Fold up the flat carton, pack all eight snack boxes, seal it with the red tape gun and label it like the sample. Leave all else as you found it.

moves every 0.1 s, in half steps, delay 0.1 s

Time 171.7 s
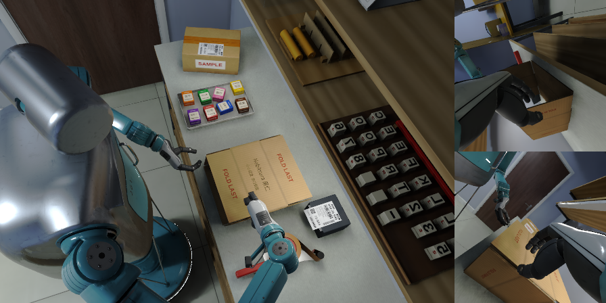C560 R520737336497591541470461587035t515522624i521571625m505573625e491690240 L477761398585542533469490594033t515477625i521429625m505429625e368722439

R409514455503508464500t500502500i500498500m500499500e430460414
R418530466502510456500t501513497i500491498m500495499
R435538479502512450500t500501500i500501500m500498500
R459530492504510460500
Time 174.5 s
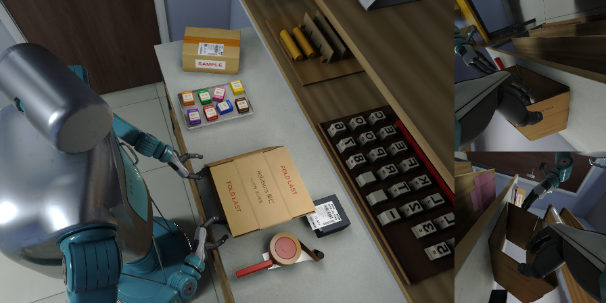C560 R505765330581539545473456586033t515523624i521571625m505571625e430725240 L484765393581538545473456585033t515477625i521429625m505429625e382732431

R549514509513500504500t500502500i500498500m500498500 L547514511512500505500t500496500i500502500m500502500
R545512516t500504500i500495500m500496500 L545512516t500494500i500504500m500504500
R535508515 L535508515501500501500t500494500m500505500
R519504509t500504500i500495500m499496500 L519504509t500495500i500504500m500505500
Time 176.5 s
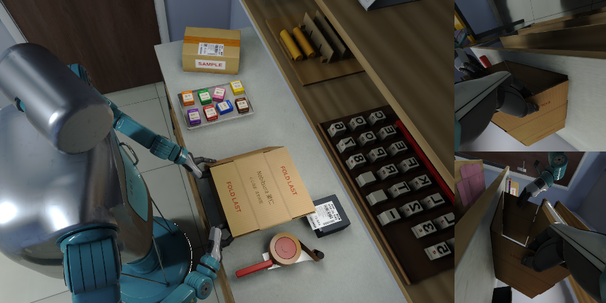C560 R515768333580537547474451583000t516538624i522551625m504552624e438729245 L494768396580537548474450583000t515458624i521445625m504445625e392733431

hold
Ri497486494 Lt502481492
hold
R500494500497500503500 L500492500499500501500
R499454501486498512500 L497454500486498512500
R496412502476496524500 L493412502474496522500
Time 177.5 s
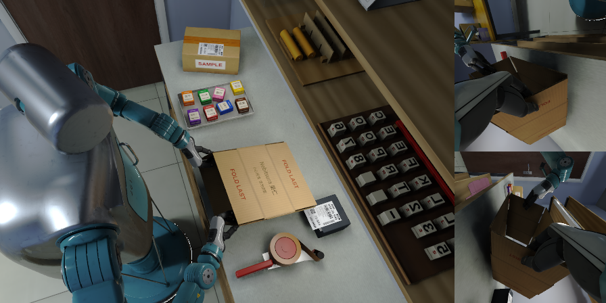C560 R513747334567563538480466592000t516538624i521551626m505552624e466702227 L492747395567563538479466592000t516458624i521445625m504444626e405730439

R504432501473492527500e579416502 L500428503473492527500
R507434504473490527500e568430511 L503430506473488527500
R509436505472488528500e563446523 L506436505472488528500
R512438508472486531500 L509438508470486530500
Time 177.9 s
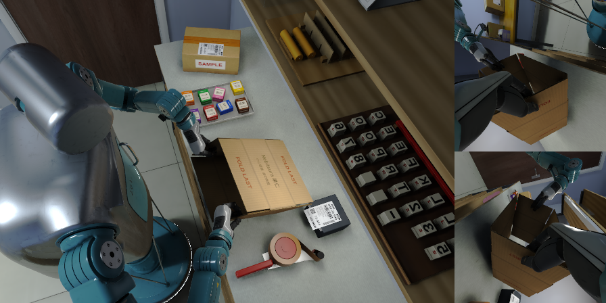C560 R514734334552581526480482596000t516538624i521551626m505552624e481688229 L492733396551581527478481596000t516458624i521445625m504444626e418727439

R513440512473484532500 L510442509472486531500
R515446511473482532500 L513450509472484531500e555462517
R516454512473482532500 L516458509473482530500e543452536
R518464513473482532500 L516464512475482531500m500508496e538456529
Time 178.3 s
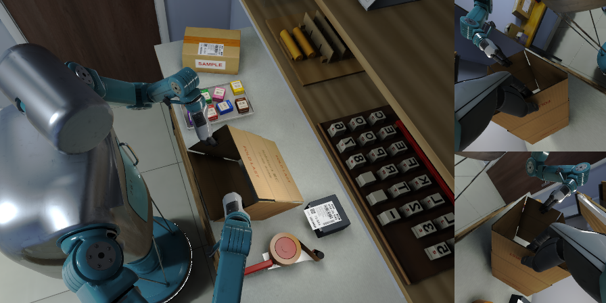C560 R516723335529595513471496595000t516538624i521551626m505552624e494683240 L493722397529595513471496596000t516458624i521445625m504444626e430719442

R519472515477486534500 L518472513477486534500e536466514
R522480512482492535500m500498499 L520480510482492535500e536458517
R523488513486496536500 L522488509485496535500e534450525
R525496514486498536500 L523496513487496535500e533456517
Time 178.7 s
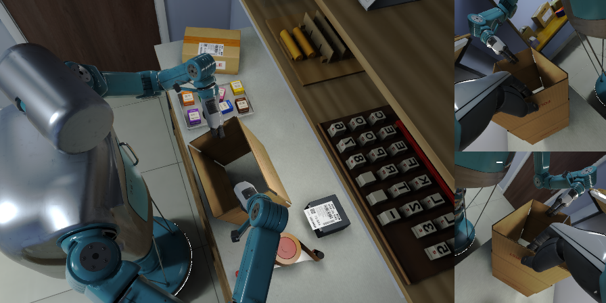C560 R519718337504600500462501593000t516538624i521551626m505552624e503681253 L496717399504600500463502593000t515458624i521445625m504444626e438710446

R525504514486498536500 L525504514487498535500e533466503
R528512514485500535500 L523512513486498536500e531468499
R528520514485500535500 L523520513486498536500e531472493
R528526514486500536500 L525526514487498535500e531474490
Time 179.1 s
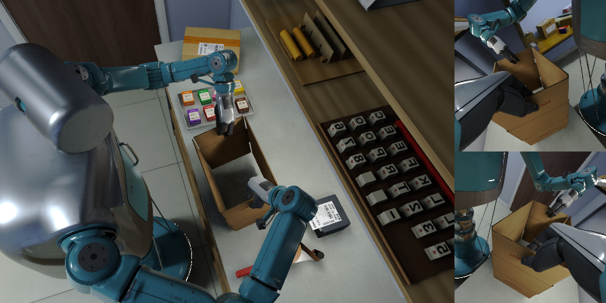C560 R523719340477597490461501592000t516538624i521551626m505552624e508682268 L500719401477597490461501592000t515458624i521445625m504444625e444704446

R523526513489498530500 L520526513489498530500e528476493
R513520506 L512518508e515486498
R504510501497500503500 L503510503
hold
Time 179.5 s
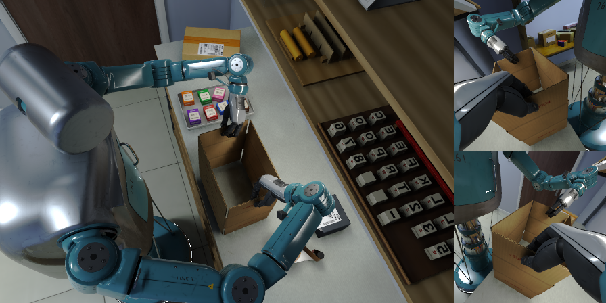C560 R527723342461591483460500592000t516538624i521551626m505552624e510683278 L503723403461591483460500592000t515458624i521445625m504445625e448701445

Rt503518493i498485493
L501500501500500500500
hold
L500500500
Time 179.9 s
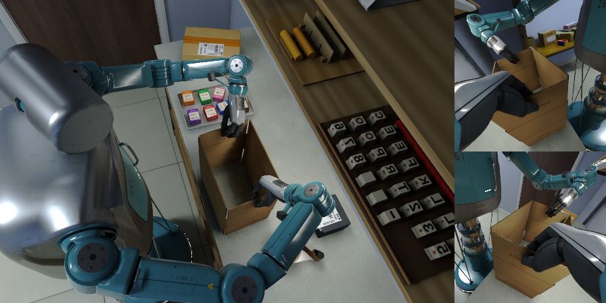C560 R527723342461591483460500592000t516538624i522551625m505552624e510683278 L503723403462591483460500592000t515458624i521445625m504445625e448701445

Lt503483493i499509497
Lt501499500i500491501m500498499
Lt500532503i502459499m500472501
Lt500561494i502439490m499443493
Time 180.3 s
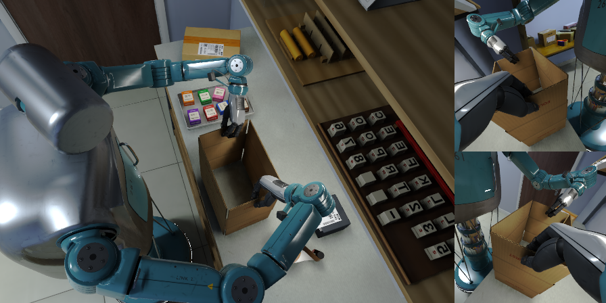C560 R527723342461591483461500592000t516538624i522550625m505552624e510683278 L503723403462591483460500592010t516462625i521435626m504439626e448701445

Lt499571484i500436481m500437487
Lt498549483m501450482
Rm499499500 Lt499527485
Lt500511492
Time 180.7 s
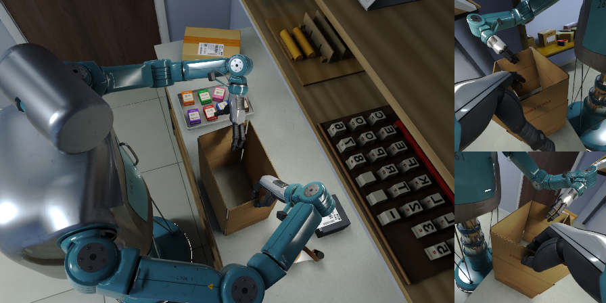C560 R527723342461591483461500592000t516538624i522550625m505552624e510683278 L503723403462591483460500592096t514531612i521372608m504373611e448701445

Lm500496497
R500502500t502511496i499491496 Lt501503497
Rt500502500i500498500m501500500
Rt500499500i500501500 Li500499500
Rt500499500i500501500m500502500
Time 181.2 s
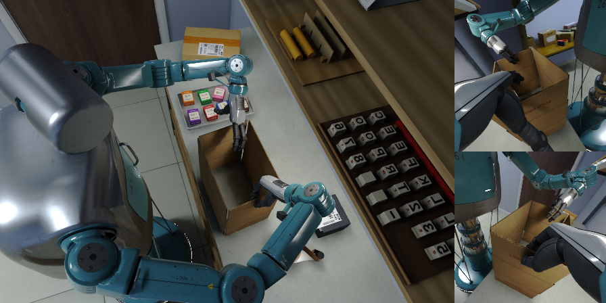C560 R527723342461591483461500592000t516537624i522551626m504553625e510683278 L503723403462591483460500592096t515536607i521371607m504369608e448701445

Rt500498500i500505501m500503500
Rt500498500i500505500m500504500
Rt500493499i501514500m500508500
Rt500492499i501518498m500509500
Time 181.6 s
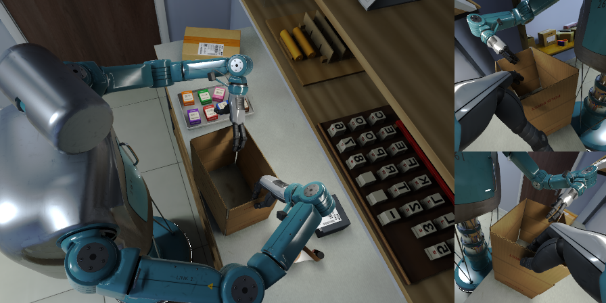C560 R527723342461591483460500592005t516534625i522552626m504556625e510683278 L503723403462591483460500592096t515536607i521370607m504369608e448701445

Rt499494500i499514498
Rt499499500i499506499
R500490500503500494500i499499501m500502501 L503498497499500499500
R499470499508500483500 L508494491498500490500
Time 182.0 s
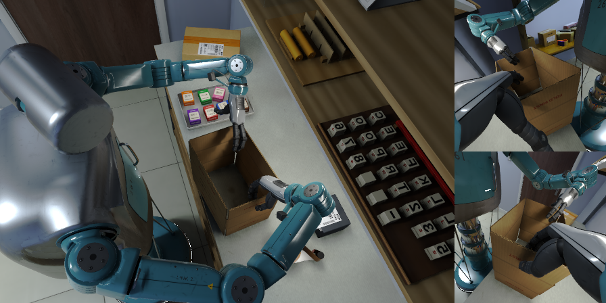C560 R527723342462591483460500592023t515528624i521567625m504564625e509683277 L503723403462591483460500592096t515536607i521370607m504369608e448701445

R496450499511500470500 L512492487496500483500
R494444497514500464500 L513490485495500479500
R497450489520504469500t500503501i500495500m500495500 L516490485495498479500
R506472470536514487500t500504501i500494500m500494500 L518490486495498479500
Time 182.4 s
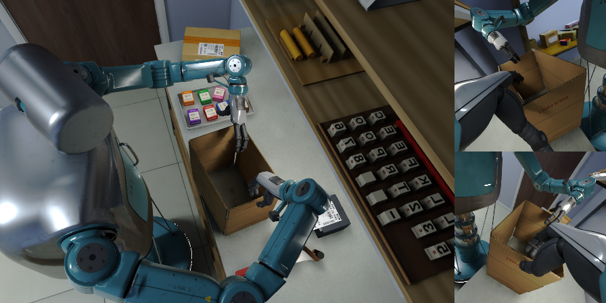C560 R527714342482598492461501592021t515529624i521565626m504565626e508679266 L506722400473594480461508592096t515536607i521370607m504369608e447702445

R512492454551522500500i500494500 L516490485495498482500
R512502448558524504500t500506500i500494500m500494500 L516490482496500480500
R502506456558524504500t500506500i500494500m500494500e433536407 L516490482495500479500
R487512469558524504500t500506500i500494500m500494500e430532417 L515492487495498479500
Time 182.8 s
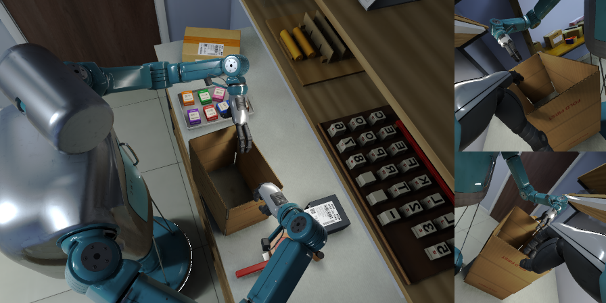C560 R529712334486594529475468591009t515534625i521557626m504558626e496687245 L510720397487597477462516591096t515536607i521370607m504369608e446704444

R478518480555522505500t500506499i500494499m500494499e427538431 L515492487495498479500
R474520484553522505500t500506499 L516492485496500480500
R478524488543518504500t501507498i499494498 L516490485495500482500
R488536492526512502500t502518493i499487495m500495497 L516492485493498480500
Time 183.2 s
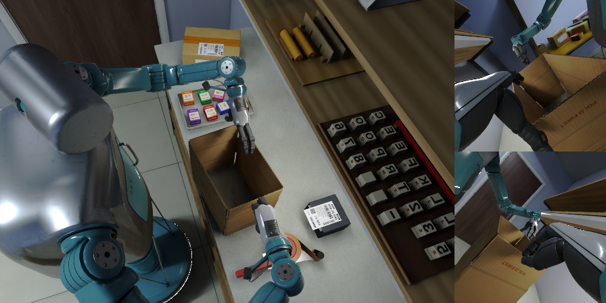C560 R524714331491575565490434575000t515540624i521552625m504551625e482695233 L514718394502596474464525590096t515536607i521370607m504369608e445706444

R494538497513504501500t503526488i498481492m500492496 L514494488495498482500
R497524500t502518492i499487494m500495497 L508496494498500490500
Rt502508497i498494497m500499500
Rt501499500i499499499m501502501
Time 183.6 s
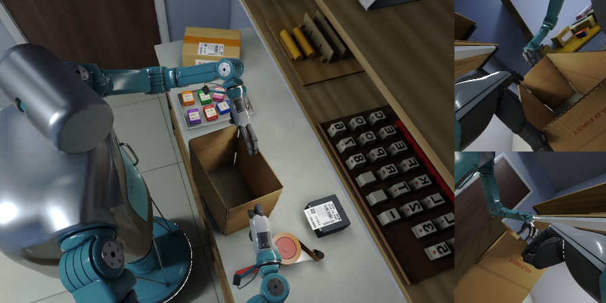C560 R523720331493569572493428569000t514544623i523549625m504549624e479699233 L517716392511595471466531589096t515536607i521370607m504369608e444708443

Rm500501501
R501500501499496501500i500498500 L490502496500494500500
R507500504499482501500 L470502486500480500500
R509500508500474500500 L459500479500474500500
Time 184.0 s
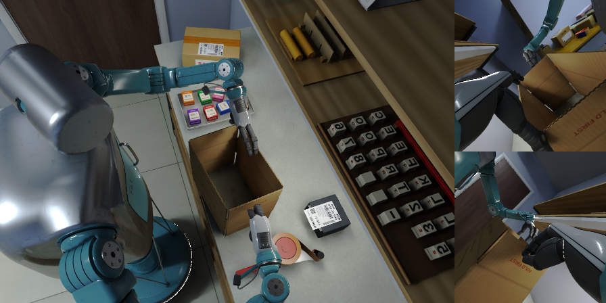C560 R523720331490569571491428569000t514542623i522551626m504550625e481699235 L515717391512595472463531588096t515536606i521370607m504369608e441710444

R499500516 L478500480
R490500523500494500500 L500500479
R486500528m501500500 L513502474501500501500
R484502532 L516506471
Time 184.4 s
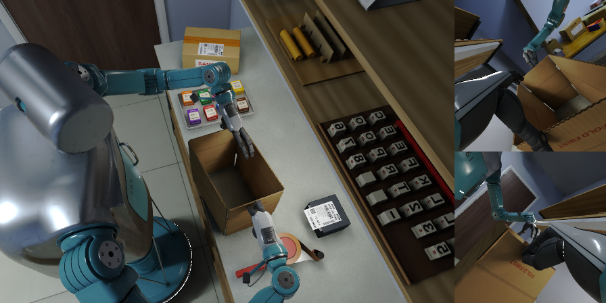C560 R523720334483569570484428567000t514541624i522550626m504550625e484701240 L512717386515595473455531584096t515537606i521370607m504369608e439712444

R479508538 L517510469503500503500t499500500
R476514541 L517516467
R476522541 L520520464504500501500
R479528538 L520528464504500501500
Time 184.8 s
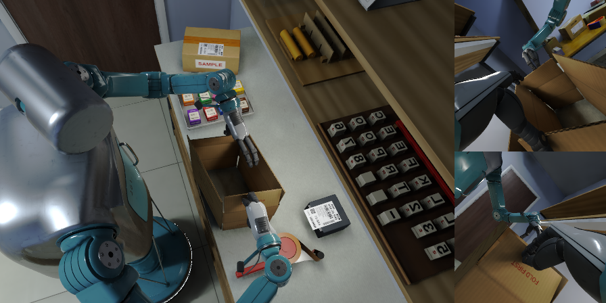C560 R519721342483569570484428567000t514541624i522549625m505549624e485704243 L515719380513596476454528585096t515537606i521370607m504369608e444711439

R482534535 L518534468504500501500
R483538531 L514542472506500503500
R486540525 L512550478510500507500
R489542517 L512558484513500509500
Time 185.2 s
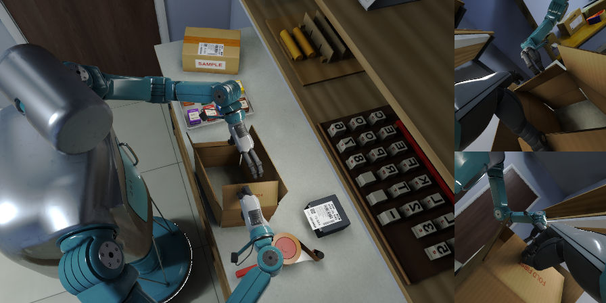C560 R515726348483569571484427567000t514541624i522550626m505549624e484708246 L518725374511598481454522586096t515537606i521370607m504369608e447711435

R491542513t502511495i499492496m500496498 L515564492517500511500t500499500
R493540510t503523489i497482491m500491496 L518566501517500511500
R496536507t505531482i496475486m501487493 L520562508513500509500
R499530504t505529483 L517556511509500505500t502498502
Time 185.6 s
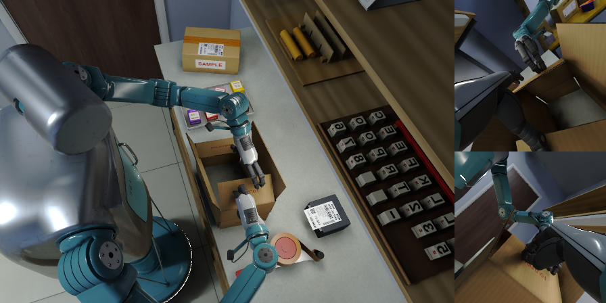C560 R513731350483569571484427567000t514547621i522550625m504551625e483711248 L521735374503600496453505588096t513537605i521370607m504369608e452709430

L515546511503500503500
R501492501t507526485e505488494 L510538512t503498502
R501444499t507523487i497481489m503490495e513468482 L503528511500498500500t502498502m499503502
R504408496t507524486e519456476 L500522508i499501500m499503503
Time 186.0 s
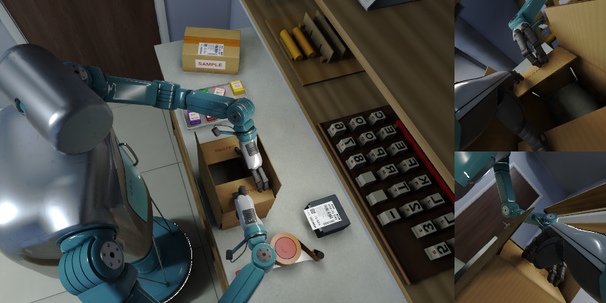C560 R513732350483569570484428567000t512550620i521547624m502550624e484709246 L524740375501600499453501588096t515536606i522369607m505367606e453709429

R501392496t507525486i497480489e522452476 Lm499504503
R487402496497500500500t507526485i497480489m503489494
R453426498491500498500t507524485i497481489 Lt501499502i499502501m498505504
R422454499484500496500t505517490i499486493m502492496 L499516507502498504500
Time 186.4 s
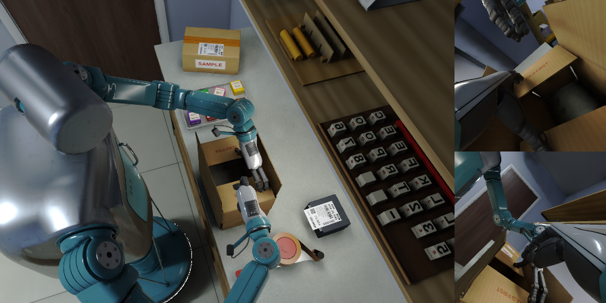C560 R511711349484571569484429569000t513551621i521546624m503550625e487699240 L524741375502600499453502588096t515536606i521370606m505367606e453709429

R400478500481500497500t503510494i500491496m500494497 Lm498506505
R401500502481500497500t502503497i501496499m499496499 Lm498506504
R415520501484500496500t501495500i503502501m501499500e495468479 Lm498507504
R438536500489498498500t499493501i499505502m500500501e497484489
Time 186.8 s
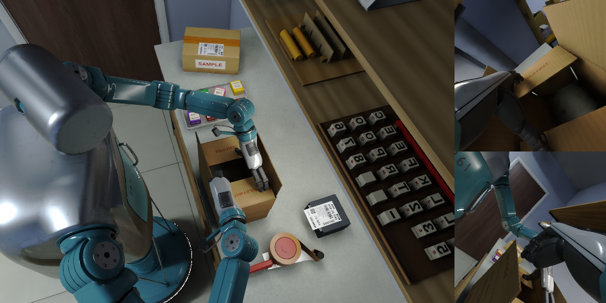C560 R491708349487580559482440578000t514549620i525546624m503550625e485690234 L524741375502600498453502588096t515536607i521371607m505367607e453709429

R467546500 Lm497508505
R490544502t499496501m500501501 Lt502499501
R501526501t499496501i501502501 Lm497508505
Lm497509504
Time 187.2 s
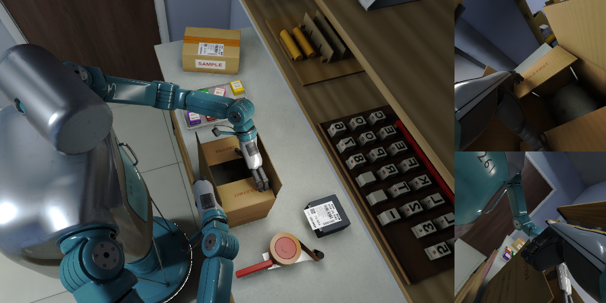C560 R485717348487582556481442580000t513546620i523549625m503550625e484691233 L524741375502600498453503588096t515536606i521371607m505368607e453709429

Rt499496501 Li500499500m497509505
Ri501502501 Lt501499501
Lm497509505
Rt498496501i501503501
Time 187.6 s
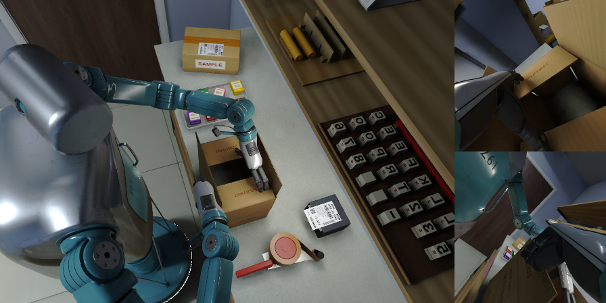C560 R485717348487582556481442579000t513545620i524549625m503550625e484691233 L524741375502600498453503588096t515536606i521370607m504368607e453709429

R503500503 Lm497510505
Lt501499500
R503502503i499499500
Rt499502499i498496499m500499499 Lm498511505
